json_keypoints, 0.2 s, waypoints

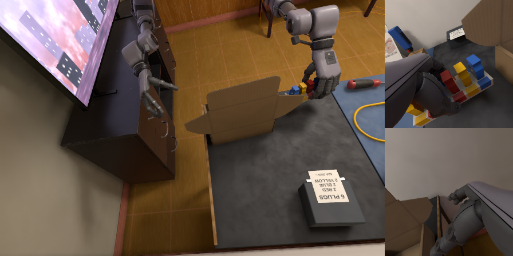R 406 -228 185, 40 75 -53, 89 -46 3, 96, tips 15 -12 123, 26 105 124, 5 106 125, -16 106 122, -40 102 103. L 403 270 99, 11 -19 -98, -98 -21 -7, 45, tips 15 -16 125, 23 -76 125, 5 -75 125, -13 -74 122, -34 -73 109. Base. Camera 870 -55 700, -53 -15 -83, 5 98 -20
{"right": {"points": [357.8, -317.9, 248.1, 354.8, -201.6, 183.1, 457.7, -255.0, 186.2], "thumb": [15.0, -12.1, 123.1], "index": [25.9, 105.4, 124.4], "middle": [5.0, 106.4, 125.3], "ring": [-16.1, 106.2, 121.7], "little": [-39.7, 102.0, 103.2]}, "left": {"points": [390.5, 293.6, 216.0, 371.6, 263.7, 96.9, 435.2, 277.1, 101.2], "thumb": [15.4, -15.6, 124.6], "index": [23.1, -76.0, 125.4], "middle": [5.0, -75.3, 125.3], "ring": [-13.2, -74.1, 121.9], "little": [-33.5, -73.2, 109.1]}, "base": [0.0, 0.0, 0.000]}

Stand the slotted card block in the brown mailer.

{"right": {"points": [358.0, -317.7, 248.2, 354.9, -201.5, 183.1, 457.9, -254.9, 186.3], "thumb": [15.0, -12.0, 123.1], "ring": [-16.1, 106.2, 121.8]}, "left": {"points": [398.2, 294.1, 245.0, 387.2, 265.4, 126.4, 435.9, 276.6, 129.7], "thumb": [16.4, -35.3, 121.3], "index": [22.2, -65.7, 123.5], "middle": [5.0, -70.0, 124.2], "ring": [-13.2, -70.6, 121.0], "little": [-33.3, -72.7, 109.0]}, "base": [-0.1, 0.1, 0.000]}
